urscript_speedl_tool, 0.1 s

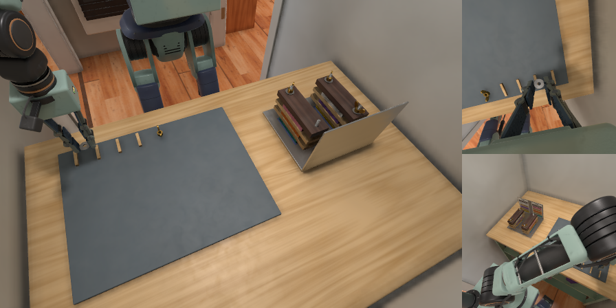R -336 520 352, -1 100 0, -91 -1 -41, 24. Base. Camera 605, 4 84 53, 100 -5 0

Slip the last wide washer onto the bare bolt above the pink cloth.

speedl(in_tool([0.068, -0.215, -0.035, 0.00, 0.00, 0.00]), a=5)
rq_move(229)
set_base([0.000, 0.000, 0.00])
